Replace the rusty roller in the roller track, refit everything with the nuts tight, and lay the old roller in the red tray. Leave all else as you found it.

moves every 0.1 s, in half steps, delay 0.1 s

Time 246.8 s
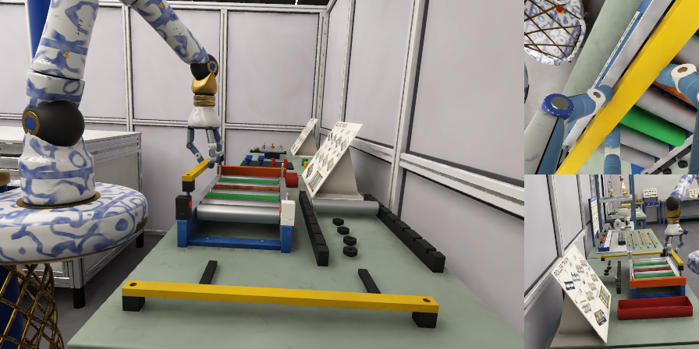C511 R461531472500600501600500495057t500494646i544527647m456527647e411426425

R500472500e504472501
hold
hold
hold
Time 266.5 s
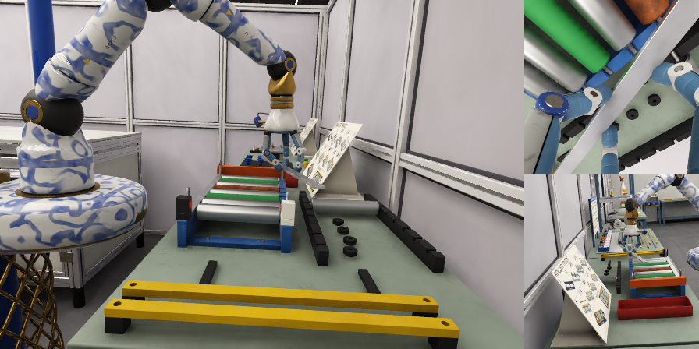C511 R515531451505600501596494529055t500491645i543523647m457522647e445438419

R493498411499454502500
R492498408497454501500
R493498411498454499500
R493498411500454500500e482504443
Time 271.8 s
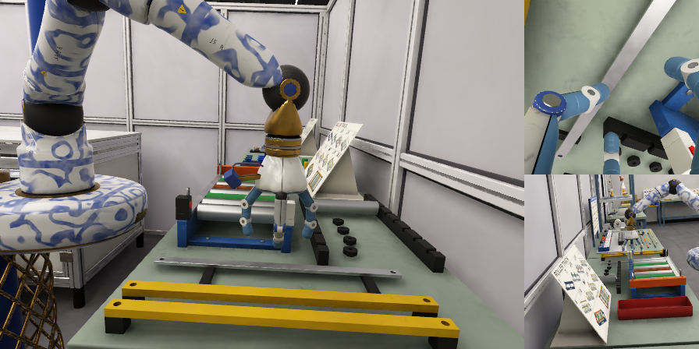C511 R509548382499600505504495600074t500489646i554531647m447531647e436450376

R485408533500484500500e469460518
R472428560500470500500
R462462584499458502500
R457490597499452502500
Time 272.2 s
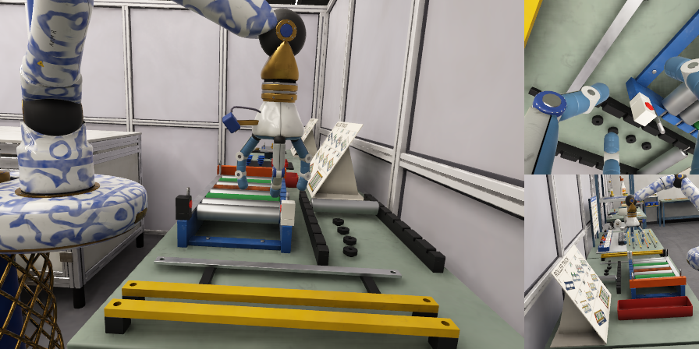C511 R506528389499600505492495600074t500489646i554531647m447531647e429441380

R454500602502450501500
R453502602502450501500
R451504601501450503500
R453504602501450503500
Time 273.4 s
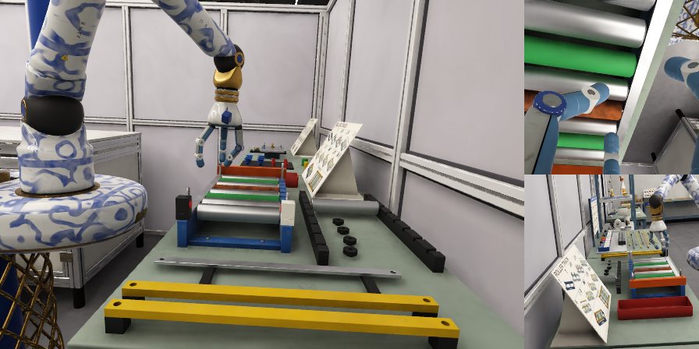C511 R475529455495600500406495534074t500489646i554531647m447531647e430432399

R466502575502464501500
R473502556502472501500
R485500531502484501500
hold
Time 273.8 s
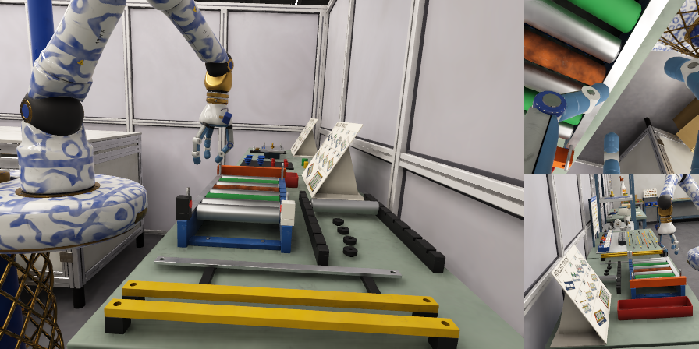C511 R468530471495600499400495506074t500489646i554531647m447531647e437434406

hold
hold
R500502500
R500510500e501512496
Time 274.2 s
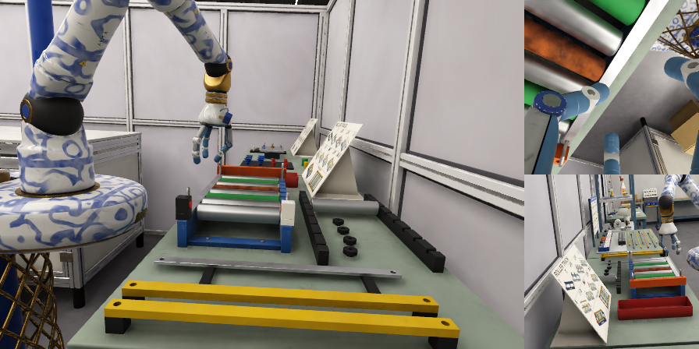C511 R467530473494600499400494504074t500489646i554531647m447531647e437434407

R500526500e501528496
R500540500e501540498
R500548500e502544501
R500546500e502542501
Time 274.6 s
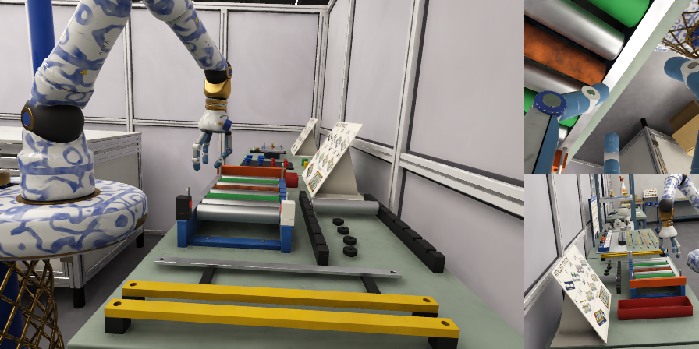C511 R467536473494600500400494504074t500489646i554531647m447531647e438440406

R500538500e500540500
R500526500e494534498
Re494518498
hold
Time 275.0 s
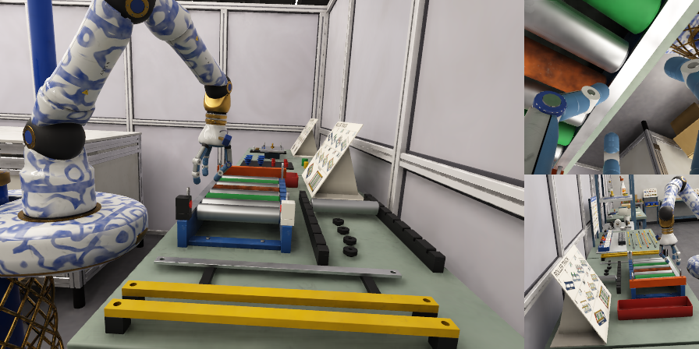C511 R467544473494600500400494504074t500489646i554531647m447531647e438448406

hold
hold
hold
Rt500509497i501501500m499501500
hold
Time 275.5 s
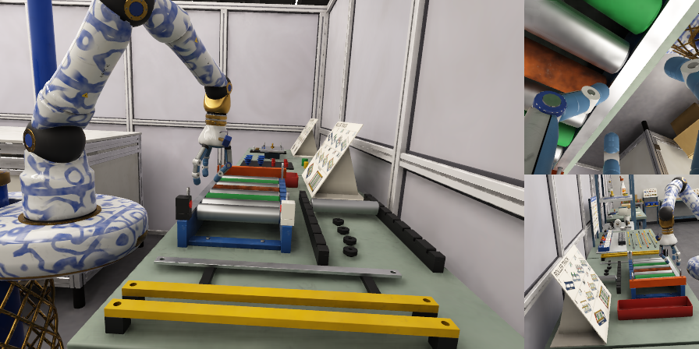C511 R467544473494600500400494504074t500489646i554531647m447531647e437449406

hold
hold
hold
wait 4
R501516498
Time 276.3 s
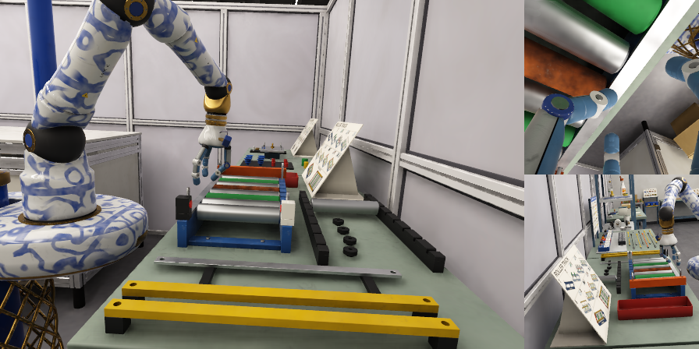C511 R467544473494600500400494504069t500497643i554531647m446531647e437449406

R503530497501502498500
R504532500m499500500
R501528498
R500522500
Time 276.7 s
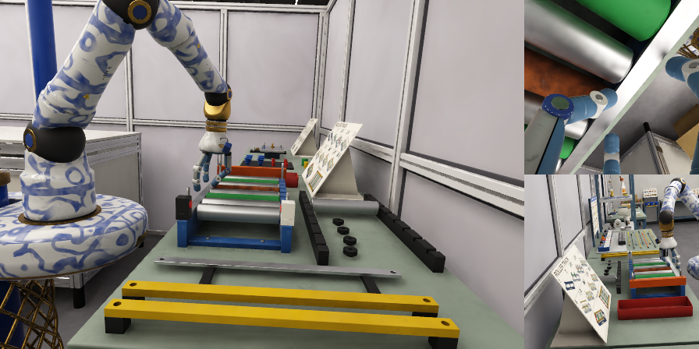C511 R468549472495600500400495505069t500497643i554531647m446531647e439450407

R500518500
R500510500i501500500
Rt500499502
Rt500498502i502499500
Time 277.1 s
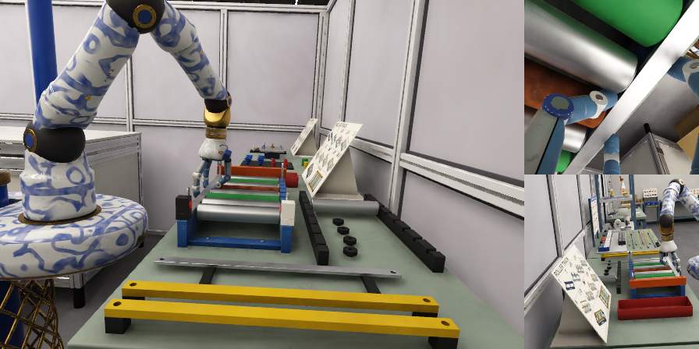C511 R468553472495600500400495505070t500498643i555532647m445532647e441451407

Rt500498502
Rt500497502
R498500499i500499499
R496500500t500496502
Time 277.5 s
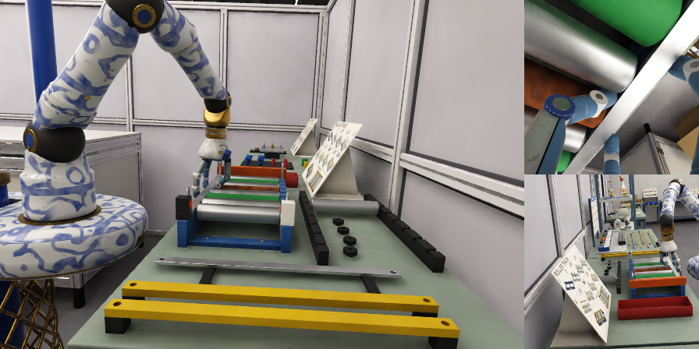C511 R468553472495600500400495505071t500497645i556532647m445532647e441451407

R494500500t500497501i499500500
R494500500t500498499
Rt500501498
Rt500504496
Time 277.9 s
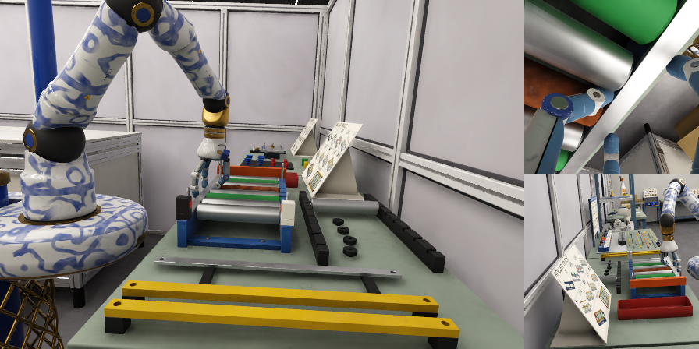C511 R467553472495600500400495505073t500493646i555531646m445532647e440451407

Rt500508496
Rt500509496
Rt500501501i494497500m506497500
Rt500505499i490495501m509495501
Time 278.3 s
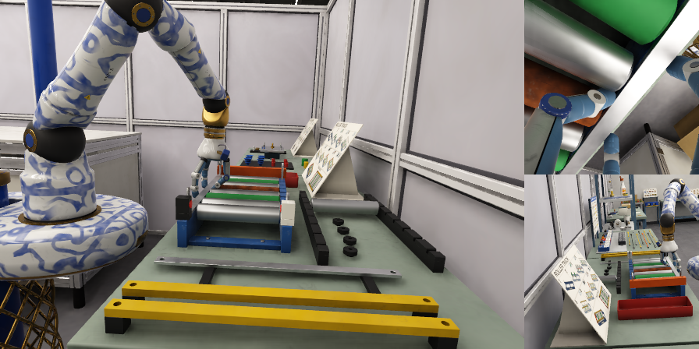C511 R467553472495600500400495505071t500496644i555531647m445532647e441451407

Rt500504500m509495501
Rt500505499i492495500m507496500
Rt500505498i492494500m508495500
Ri492493500m508494500
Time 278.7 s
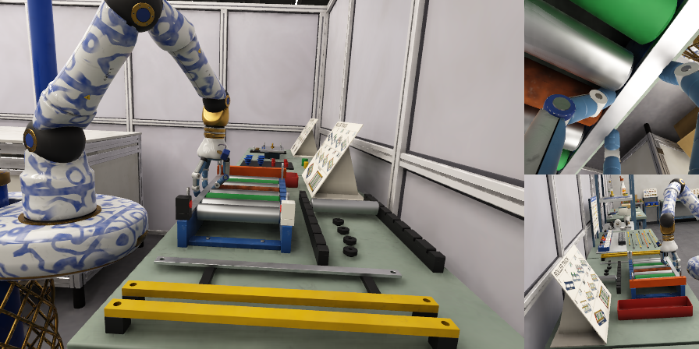C511 R467553472495600500400495505060t500496646i547528647m452528647e440451407

Rt500506496i492492500m508492500
Rt500506494i494491499m507492499
Rt500506495i496491499m504491499
Rt500507494i498491499m502491499
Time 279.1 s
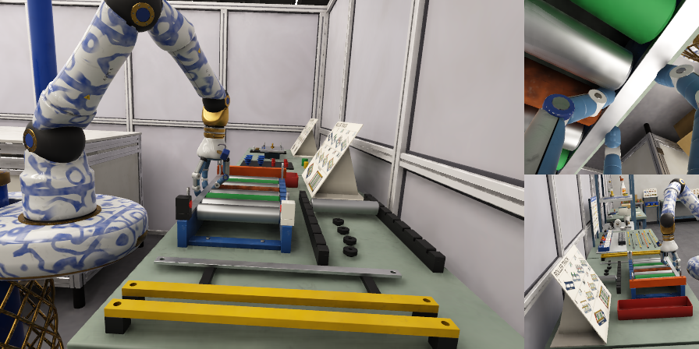C511 R466553472495600500400495505054t500495645i543526647m457526647e440451407

R500500500
hold
hold
R500494500
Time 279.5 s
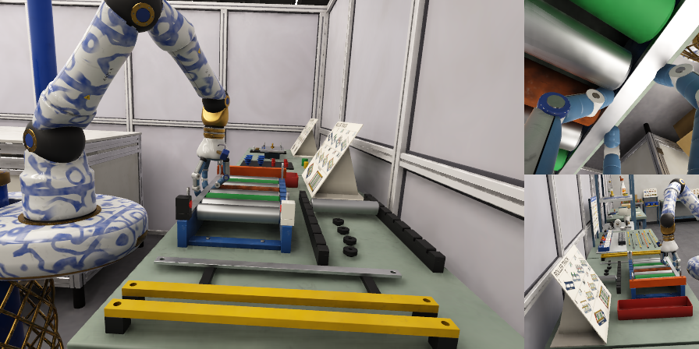C511 R466553472495600500400495505054t500494644i543525647m457525647e440451407

R498490499
R498484499
R498482499
R500488500
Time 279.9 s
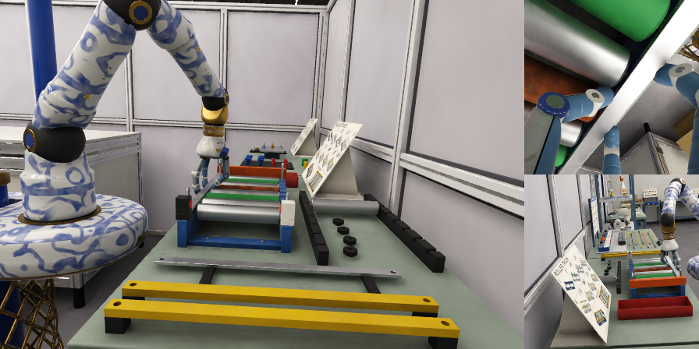C511 R466551472495600500400495505054t500494644i543525647m457525647e439450407

R500494500
hold
hold
R500498500
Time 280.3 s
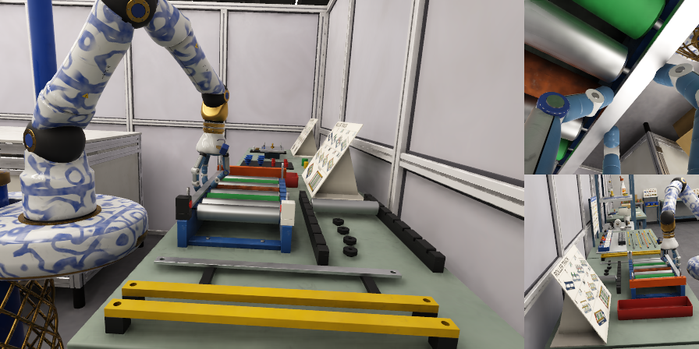C511 R466550472495600500400495505054t500494644i543525647m457525647e438449407

R500488500e503494497
R500474500e503478497
R500468500e502468501
R500470500e502470501
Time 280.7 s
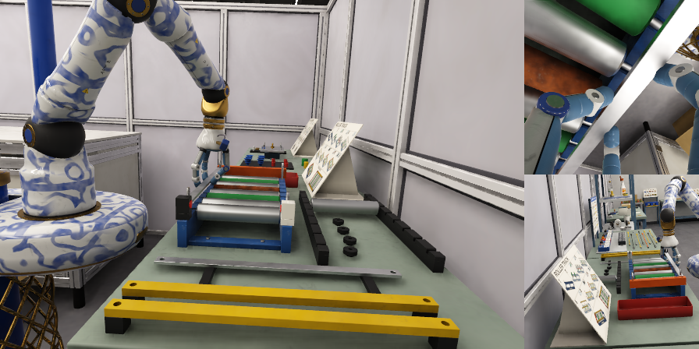C511 R466546472495600500400495505054t500494644i543525647m457525647e439447406

R500482500e502482501
Re500494500
hold
hold
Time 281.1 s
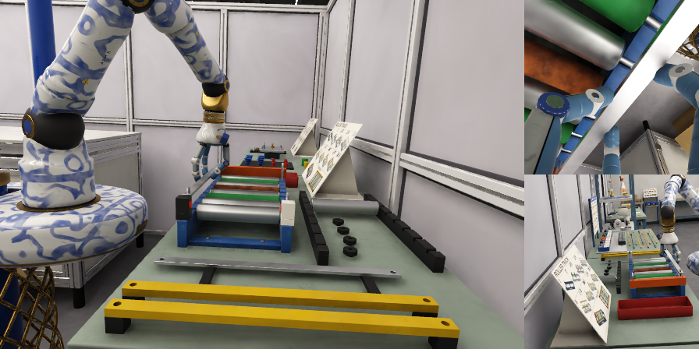C511 R466543472495600500400495505054t500494644i543525647m457525647e439443407

hold
R500496500
R502494501
hold
hold
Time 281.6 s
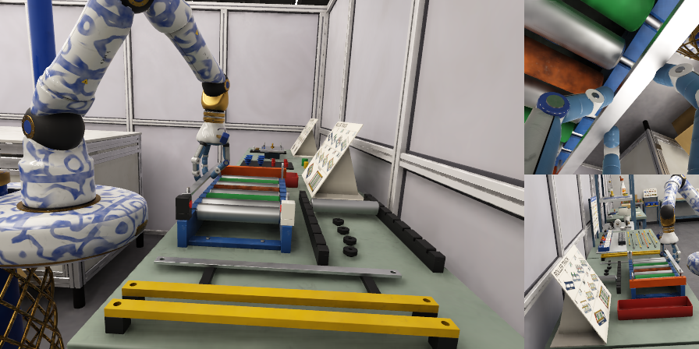C511 R466542472495600500400495505054t500494644i543525647m457525647e439443406

hold
R498494499
R500482500e500482500
R500468500e502466501
R500464500e502462501
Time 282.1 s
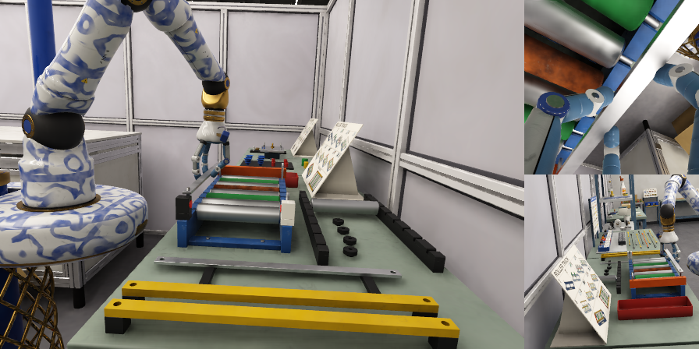C511 R466541472495600500400495505054t500494644i543525647m457525647e438441406

R498472499e500472500
Re500488500
R500496500
hold
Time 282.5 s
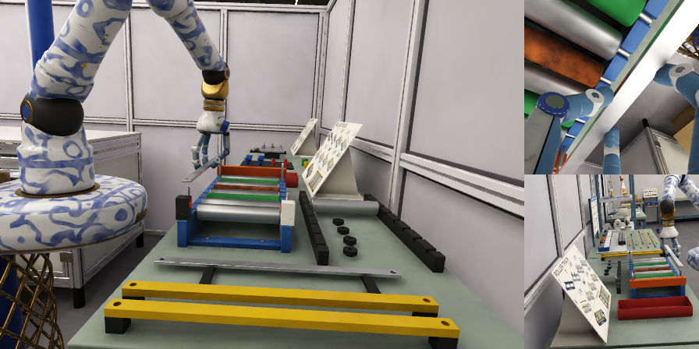C511 R466535472495600500400495505054t500494644i543525647m457525647e439435407

hold
hold
R503488493500502500500
R507480483500506500500
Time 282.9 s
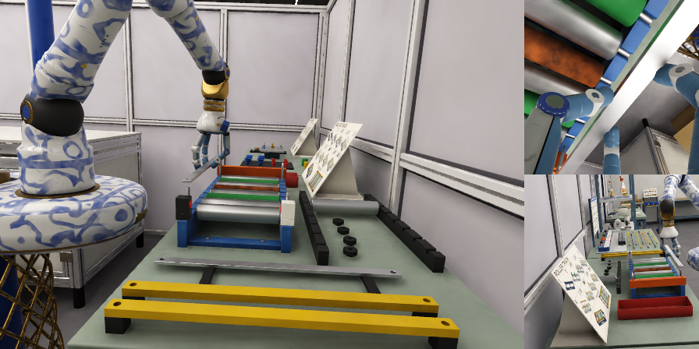C511 R466535472495600500400495505054t500494644i543525647m457525647e439436406

R514484465500514500500
R523494449500524500500
R530498432500530500500
R533500423500534500500
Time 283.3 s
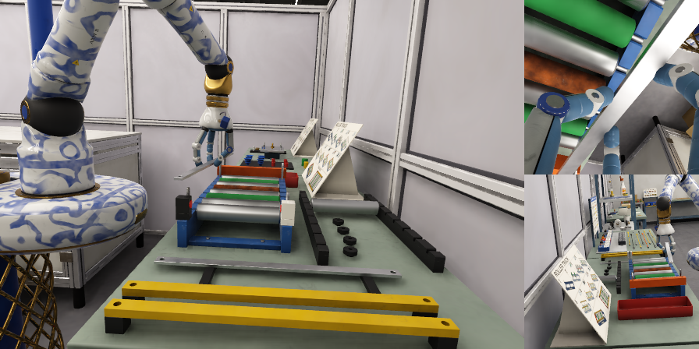C511 R470532463495600501402495519054t500494644i543525647m457525647e434434402

R534500417500536500500
R534498417499536502500
R535498419499536502500
R536500417498536499500
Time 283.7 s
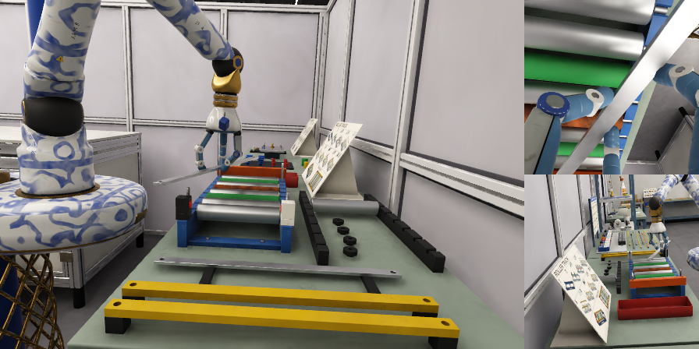C511 R477532445495600503411494545054t500494644i543525647m457525647e428433395

R534500415498538499500
R536498417498538499500
R536498415498536499500
R536498417500536500500
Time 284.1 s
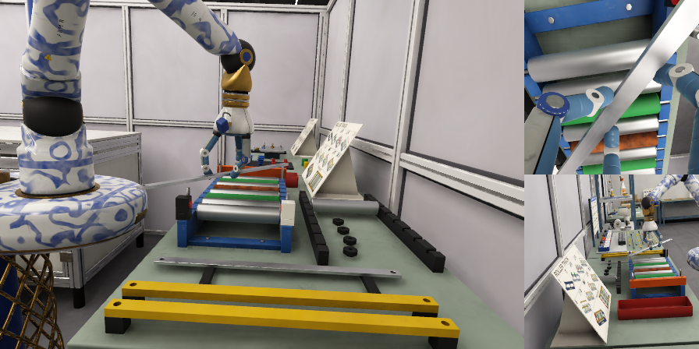C511 R485532427496600504427495568054t500494644i543525647m457525647e424433389

R534498417500536500500
R536500415498536499500
R536500417498536499500
R536498417498538499500
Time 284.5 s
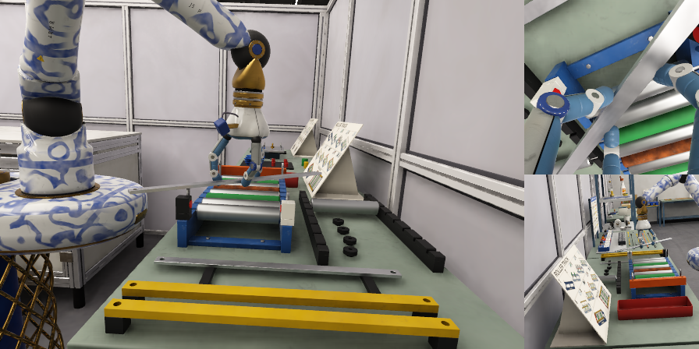C511 R493532408497600505448494586054t500494644i543525647m457525647e424435385

R534498415498538499500
R536500417500536500500e510524474
R536500417500536500500e513526473
R536500417498536499500e515524478
